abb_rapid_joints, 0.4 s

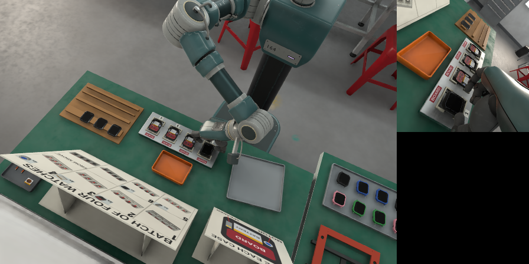R joints 107 10 -115 92 -85 104 -21, 509 -26 33, -1 0 -100, 12 -99 0, 25, tips 16 19 107, 16 75 108, 6 43 74, -10 41 65, -21 39 60. Torso joints 552. Base. Camera 892 92 827, -45 -19 -87, -53 85 9
MoveAbsJ [107.5,10.3,-114.7,92.3,-85.2,103.6,-21.2], vmax, fine, tool0;
g_MoveTo 25.2;
Set_thumb [15.8,19.0,106.7];
Set_index [16.4,75.1,107.7];
Set_middle [6.5,43.2,74.2];
Set_ring [-9.7,41.3,65.0];
Set_little [-21.4,39.3,59.8];
Set_torso [552.2];
Set_base [0.0,0.0,0.0];

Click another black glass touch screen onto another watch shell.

MoveAbsJ [108.7,16.7,-116.4,94.6,-87.9,102.5,-25.3], vmax, fine, tool0;
g_MoveTo 26.2;
Set_thumb [15.8,18.0,106.7];
Set_index [16.4,76.1,107.7];
Set_middle [6.5,43.2,73.5];
Set_ring [-9.7,40.3,66.0];
Set_little [-21.2,39.3,59.8];
Set_base [0.0,0.1,0.0];
